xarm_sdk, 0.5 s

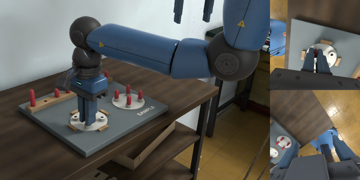R 522 79 241, 0 1 -100, 0 -100 -1, 94. L 329 464 50, 1 0 -100, 86 50 1, 11. Base. Camera -366 614 493, 83 -33 -45, -34 -94 5
right.set_servo_cartesian([522.4, 79.5, 240.6, -179.7, -0.3, 0.0])
right.set_gripper_position(850)
left.set_servo_cartesian([329.1, 463.6, 49.8, 179.6, 0.1, 120.2])
left.set_gripper_position(104)
base.move(0.0, 0.0, 0.0)

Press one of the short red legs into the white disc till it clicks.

right.set_servo_cartesian([525.5, 83.4, 238.8, -179.9, -0.1, 0.0])
left.set_servo_cartesian([328.7, 463.3, 45.1, 180.1, 0.2, 120.2])
left.set_gripper_position(0)
base.move(0.0, 0.1, 0.0)
